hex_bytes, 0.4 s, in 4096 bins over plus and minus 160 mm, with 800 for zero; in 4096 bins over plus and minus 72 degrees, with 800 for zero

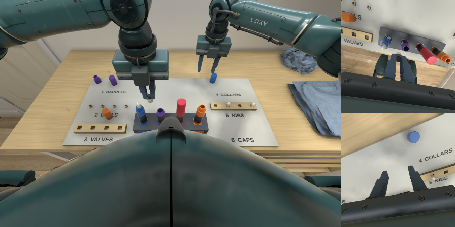R 147 354 447, 0 100 -1, 99 0 -14, 46. L -60 278 244, 0 100 0, 100 0 0, 11. Base. Head 0 57. Camera 481, 0 84 54, 100 0 0

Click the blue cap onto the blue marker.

A74A489A580980283495B80991C9B17FB7FD7FFFF4800800800800800
